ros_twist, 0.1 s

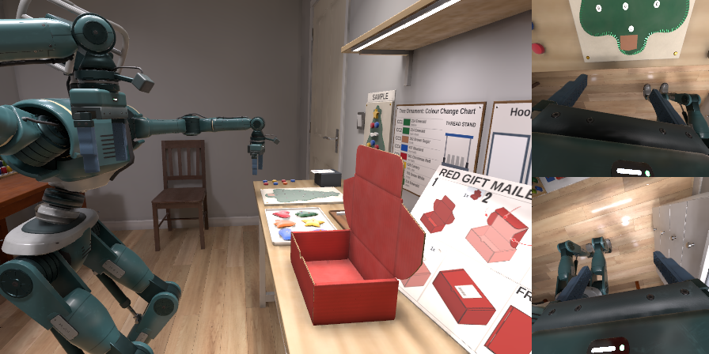R 258 -373 311, 0 0 -100, 0 -100 0, 110. L 561 425 131, -2 2 -100, -25 -97 -1, 110. Base. Camera 509 -934 398, 6 97 -22, 100 -7 -1

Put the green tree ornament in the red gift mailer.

right_twist: {linear: {x: 0.000, y: 0.000, z: 0.000}, angular: {x: 0.00, y: 0.00, z: 0.00}}
right_gripper: {position: 0.110}
left_twist: {linear: {x: 0.000, y: 0.000, z: 0.000}, angular: {x: 0.00, y: 0.00, z: 0.00}}
left_gripper: {position: 0.110}
cmd_vel: {linear: {x: 0.090, y: -0.162}, angular: {z: 0.03}}
